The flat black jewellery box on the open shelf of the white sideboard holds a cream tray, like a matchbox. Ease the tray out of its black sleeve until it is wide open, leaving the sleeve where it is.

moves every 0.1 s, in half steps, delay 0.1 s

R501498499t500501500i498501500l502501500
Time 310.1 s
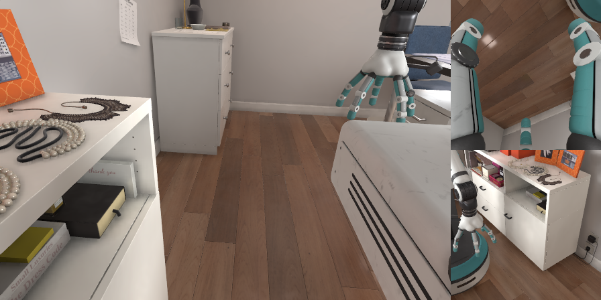C526 R598553426500600500400500509158t500410647i585472647m553573647r447573647l415472647e588428346

Rt500505501i494502501l506502501
Rt500528507i480507506l520507506
Rt500534507i480507505l520507505
Rt500534504i480507504l520507504
Rt500538497i479506502l521506502
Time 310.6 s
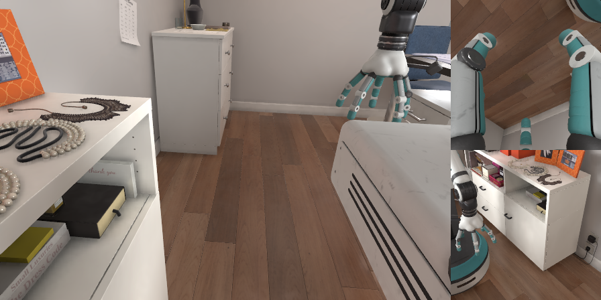C526 R598553426500600500400500509144t500440654i567479652m553573647r447573647l433479652e588428346

Rt500540490i479506500l521506500
Rt500538484i480506499l520506499
Rt500535477i480507497l520507497
Rt500529475i482506496l518506496
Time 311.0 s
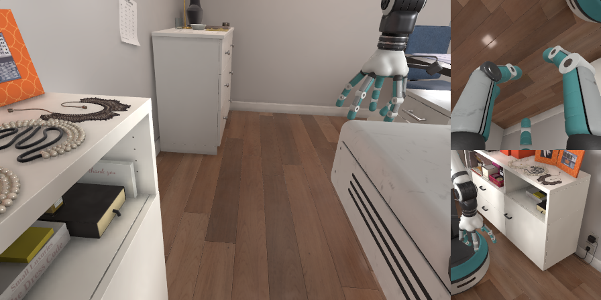C526 R598553426500600500400500509111t500488641i543486652m553573647r447573647l457486652e588428346

Rt500522480i486505496l514505496
Rt500517484i491503496l509503496
Rt500515487
Rt500513487
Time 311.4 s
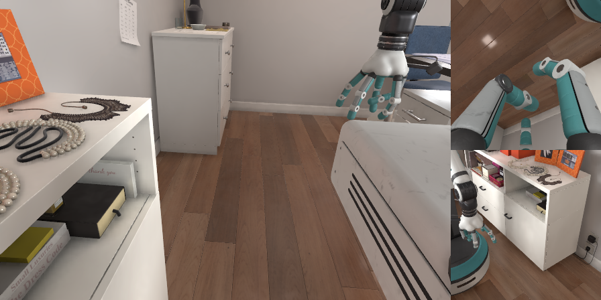C526 R598553426500600500400500509114t500516617i527491648m553573647r447573647l473491648e588428346

Rt500507487
hold
R501496496
Rt500500498
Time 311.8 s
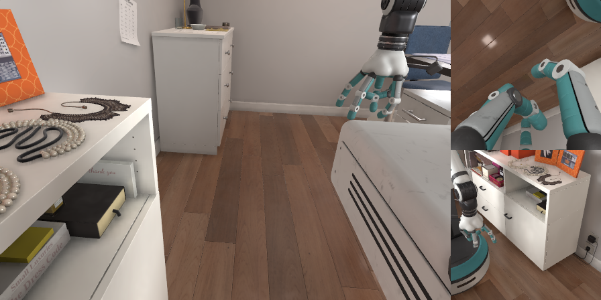C526 R598553426500600500400500509122t500528601i525492646m553573647r447573647l475492646e588428345

hold
hold
R497500497
R475506489504500496500
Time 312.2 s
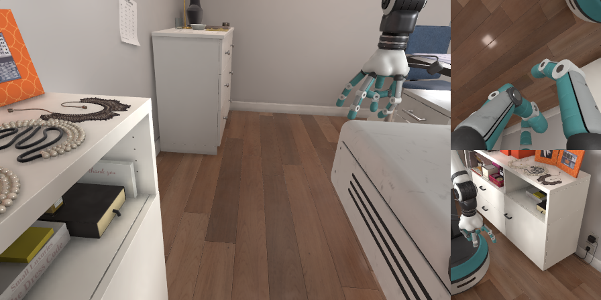C526 R598553426500600500400500509122t500528600i525492646m553573647r447573647l475492646e588428345

R448512479510498493500
R427518469513496493500
R415524463514496492500
R410526463517496494500
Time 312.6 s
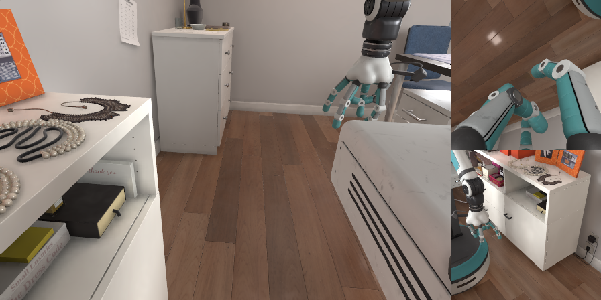C526 R583557420506599509400506507122t500528600i525492646m553573647r447573647l475492646e580424341

R408526461518494499500
R410524460517492503500
R411526461517492506500
R412526463517492511500
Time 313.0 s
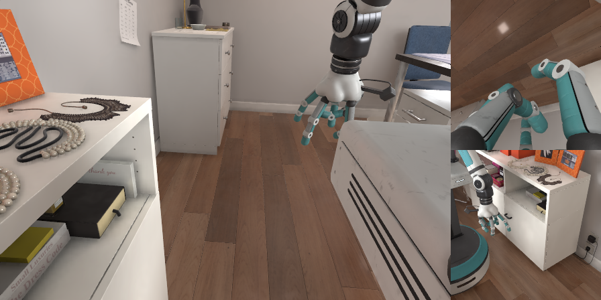C526 R565563413506598521400505503122t500528600i525492646m553573647r447573647l475492646e574422337

R411526461516492513500
R411524461513494516500
R412526463511494520500
R424524469508494520500
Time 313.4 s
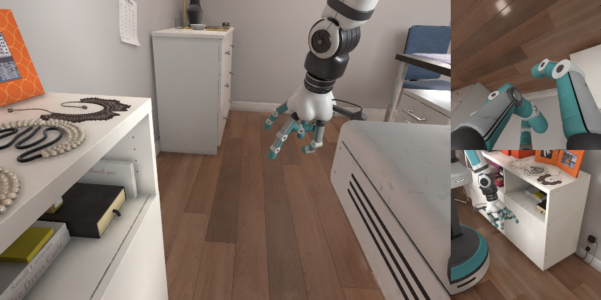C526 R542569405493594532400493498122t500528600i525492646m553573647r447573647l475492646e565423335

R432520471507496518500
R434520470506496520500
R424524466504496524500
R414528464500496528500
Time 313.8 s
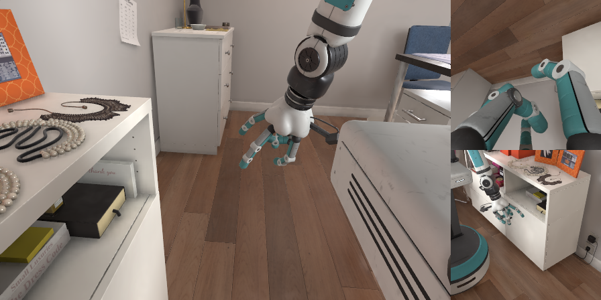C526 R525574399478591536403478494122t500528600i525492646m553573647r447573647l475492646e559425337

R411528464497496531500
R411528464496496533500
R412528466491496534500
R412528469489496534500
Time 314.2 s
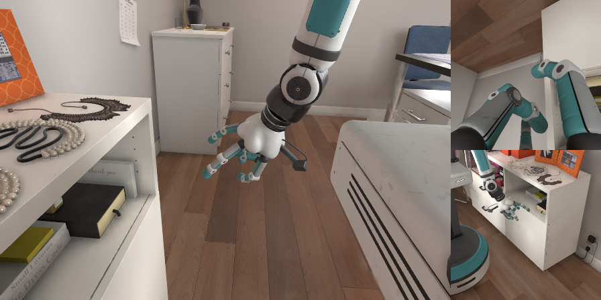C526 R505581391456584532410456493122t500528600i525492646m553573647r447573647l475492646e550432341

R414526470487496535500
R415526471486496534500
R418526474484496532500
R419526476481496532500
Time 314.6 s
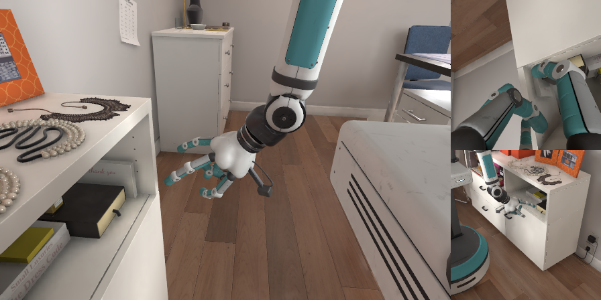C526 R485587384436574522424435497122t500528600i525492646m553573647r447573647l475492646e542443347

R422524479481494532500
R429524483482494530500
R443520488484496524500
R460514494489498517500
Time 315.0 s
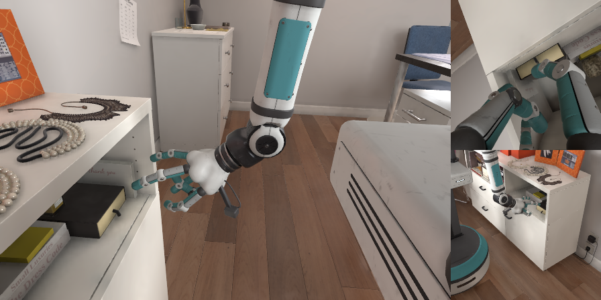C526 R470591380422562511438422504122t500528600i525492646m553573647r447573647l475492646e536453351

R482504499496498510500
R497500500
hold
hold
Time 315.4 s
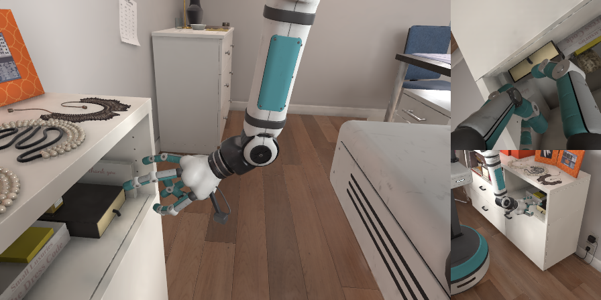C526 R466593380418557508443418506122t500528600i525492646m553573647r447573647l475492646e533458353

hold
hold
R501498501
hold
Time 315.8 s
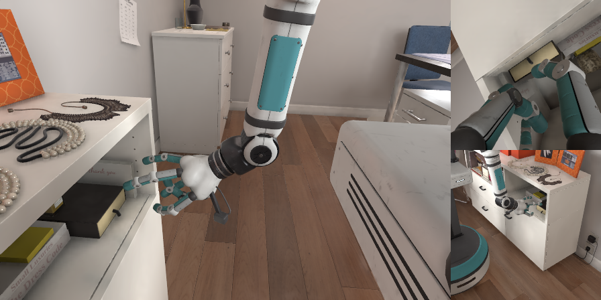C526 R466593380418557508443418506122t500528600i525492646m553573647r447573647l475492646e534458353

hold
R482508501
R460520503
R448528501
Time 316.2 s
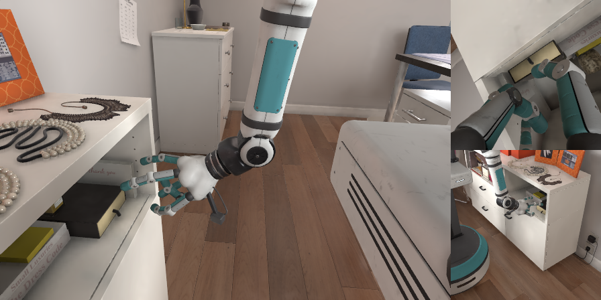C526 R463594380418557508443418506122t500528600i525492646m553573647r447573647l475492646e533459353

R441530503500500500500
R436530504500498500500
R436528504
R446520503
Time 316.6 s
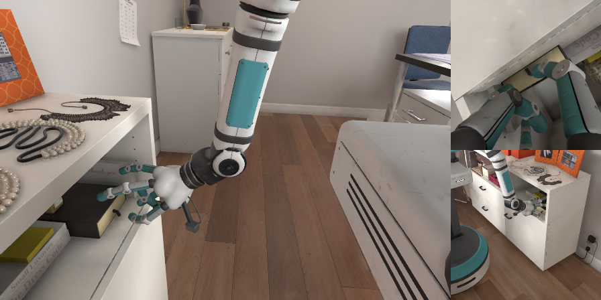C526 R448602382418557507443418505122t500528600i525492646m553573647r447573647l475492646e524471351

R459514501
R472506503
R482502501
hold
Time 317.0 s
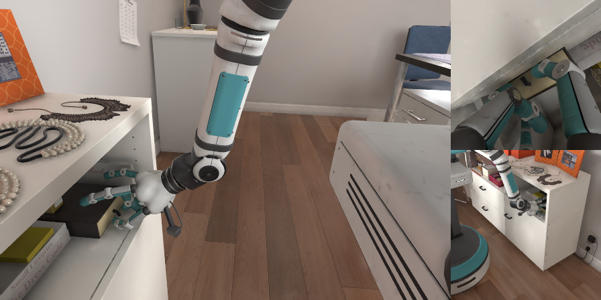C526 R440605382419558507443418505122t500528600i525492646m553573647r447573647l475492646e520475350

R499498499
hold
R501498499
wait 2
Ri492503500l508503500
hold
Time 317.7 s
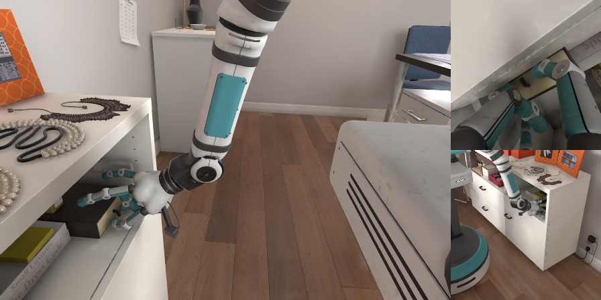C526 R440605382418557507443418505122t500528600i525492646m553573647r447573647l475492646e520475350

Ri492503500l508503500
Ri492503500l508503500
Ri492502500l508502500
Ri490503498l509503498
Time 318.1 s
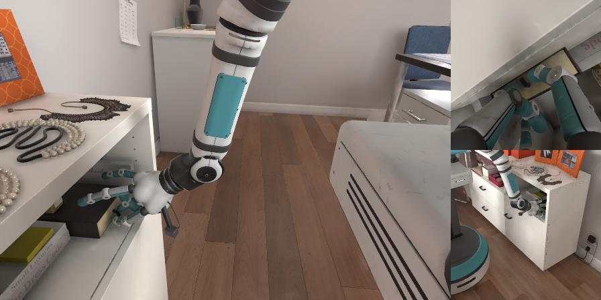C526 R440605382418557507443418505122t500528600i516495647m553573647r447573647l484495647e520475350

Ri490503497l509503498
Ri489503496l510503497
Ri488504495l511503496
Ri486504492l515504492
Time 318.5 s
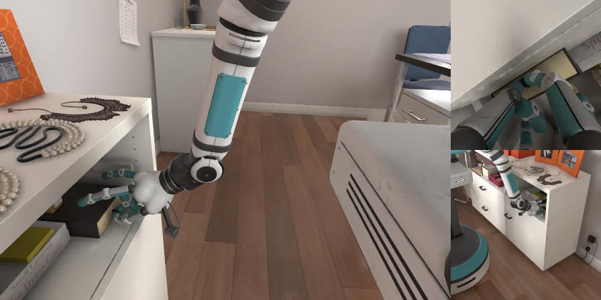C526 R440605382419558507443418505122t500528600i510497647m553573647r447573647l490497648e520475350

Ri482504489l518504489
Rl519502488
Ri481502488
Ri481501488l519500488
hold
R501496499
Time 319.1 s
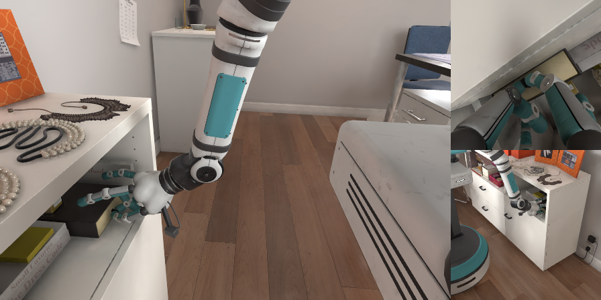C526 R440605382418557507443418505122t500528600i509498648m553573647r447573647l491498648e520475350

hold
hold
hold
hold
R510496496
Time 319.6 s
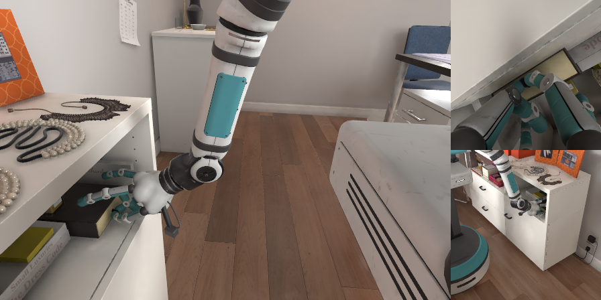C526 R440605382418557507443418505122t500528600i509498648m553573647r447573647l491498648e520475350

R521496496
R533496496
R541498496
R550498496
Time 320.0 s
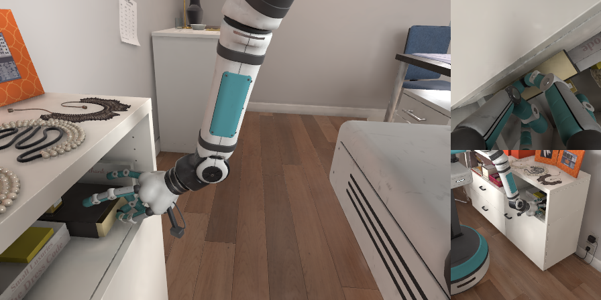C526 R445605381419558507443418505122t500528600i509498648m553573647r447573647l491498648e523473351

R557498495
R558498493
R558498493
R559496495
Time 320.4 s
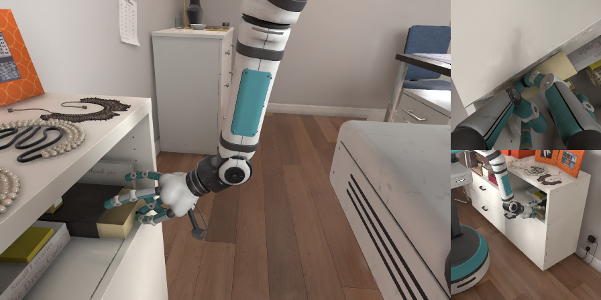C526 R456605381418557507443418505122t500528600i509498648m553573647r447573647l491498648e526471354

R558496493
R551498495
R541500496
R530498496
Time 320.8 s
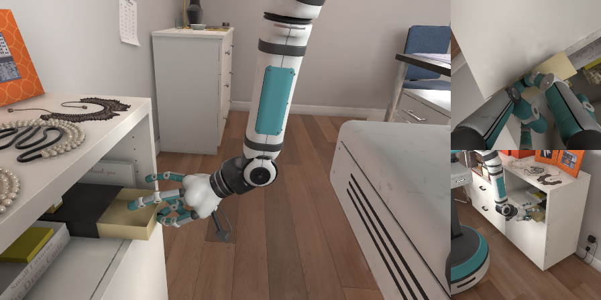C526 R469605380418557507443418505122t500528600i509498648m553573647r447573647l491498647e533469358

R521498496
hold
hold
hold
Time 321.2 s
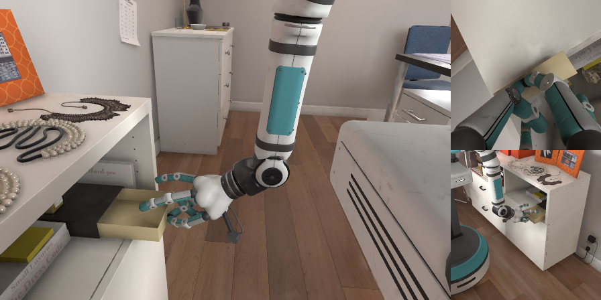C526 R473605379418557507443418505122t500528600i509498648m553573647r447573647l491498647e535469359

hold
R501496499i508497501l492497501
hold
Ri509498501l491498501
Ri509498500l491498500
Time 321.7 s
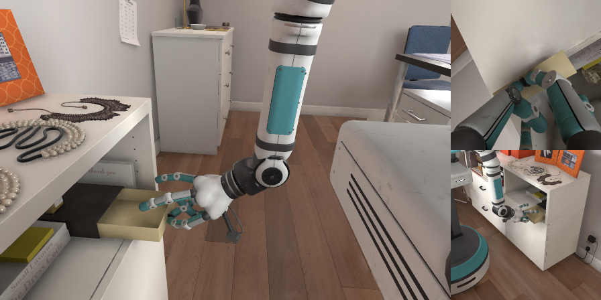C526 R473605379418557507443418505122t500528600i513496648m553573647r447573647l487496648e535468359

Ri508497500l492497500
Ri508497499l492497499
Ri508497499l492497499
Ri509497499l492497499
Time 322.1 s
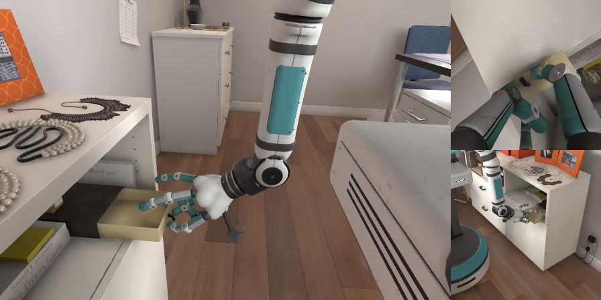C526 R473605379418557507443418505122t500528600i523493648m553573647r447573647l477493648e535468359

Ri508497500l492497500
hold
hold
R524490496
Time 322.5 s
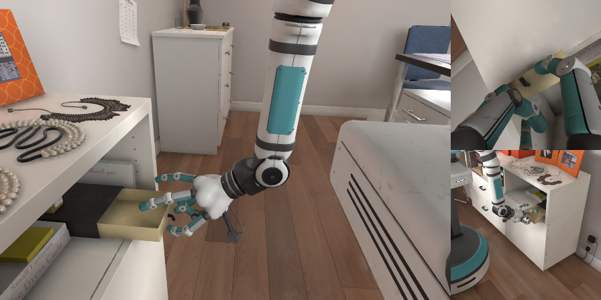C526 R473605379418557507443418505122t500528600i532490647m553573647r447573647l468490647e535468359

R548478495
R559458495
R562444492
R550442493
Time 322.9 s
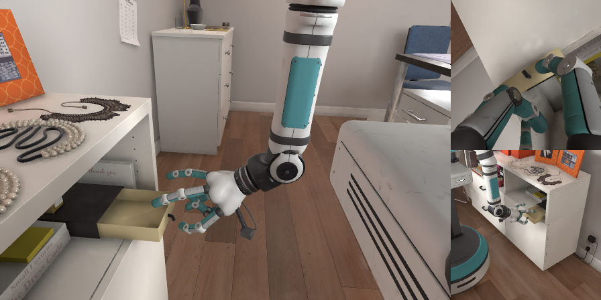C526 R481600378419558507443418505122t500528600i533489647m553573647r447573647l467489647e540463360

R533450496
R516470499
R504488499
hold
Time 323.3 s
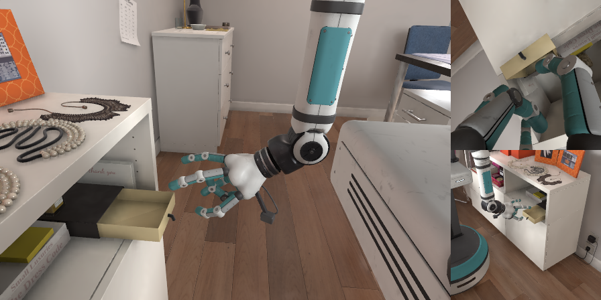C526 R489590377419558507443418505122t500528600i533489647m553573647r447573647l467489647e547453359

hold
hold
hold
hold
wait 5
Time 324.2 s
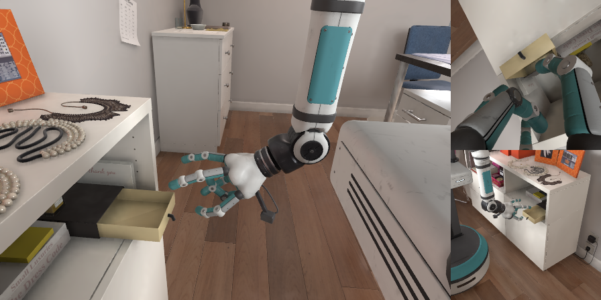C526 R489590377418557507443418505122t500528600i533489647m553573647r447573647l467489647e547453359

hold
hold
hold
hold
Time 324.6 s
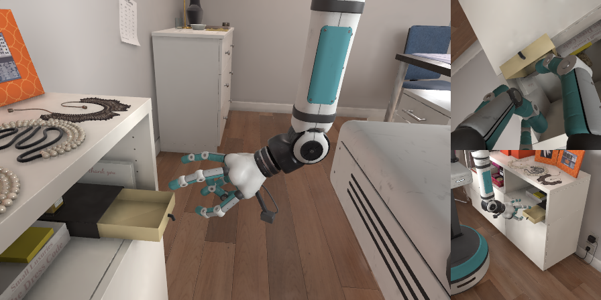C526 R489590377418557507443418505122t500528600i533489647m553573647r447573647l467489647e547453359

done
